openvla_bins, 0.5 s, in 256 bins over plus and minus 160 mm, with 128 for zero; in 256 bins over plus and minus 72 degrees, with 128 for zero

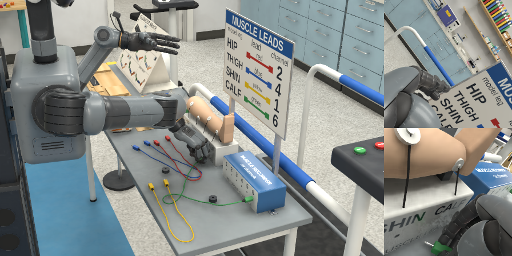R 27 106 1822, 15 83 54, 81 21 -54, 6, tips 17 36 123, 25 59 124, 6 59 124, -13 40 63. L -93 -294 1782, 77 31 -55, -61 15 -77, 96, tips 17 13 122, 29 -106 123, 6 -107 125, -18 -107 121. Base. Camera 941, 0 -89 -46

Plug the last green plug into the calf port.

129 126 129 128 128 128 34 124 98 142 129 145 134 128 143 135 128 128 130 128 128 128 128 128 128 255 128 128 128 128 128 128 128 128 128 128 128 128 128 128 128
